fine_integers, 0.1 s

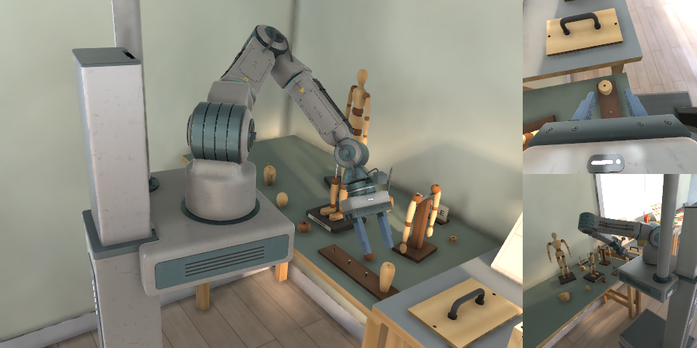R 405 -112 113, 1 -61 -79, -100 -1 0, 54. Base. Camera -261 -812 703, 41 81 -41, 90 -44 4
40522,-11150,11339,18558,-18316,6301,5429,0,0,0

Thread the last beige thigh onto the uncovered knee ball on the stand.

40974,-12720,9898,18457,-18421,6331,5429,5,1,2
